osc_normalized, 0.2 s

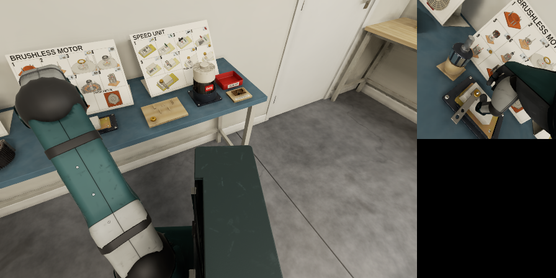R 466 -549 79, 1 0 -100, 57 -82 0, 16, tips 17 26 107, 17 69 108, 6 44 74. Base. Head -92 48. Camera -63 94 641, -2 -67 -74, -100 4 0

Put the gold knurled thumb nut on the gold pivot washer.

[-0.016, 0.017, 0.060, 0.000, 0.000, 0.000, 0.68, 0.000, 0.000, 0.000, 0.000, -0.006, 0.000, 0.000, 0.000, 0.000, 0.000, 0.000, 0.000, 0.000, 0.000]
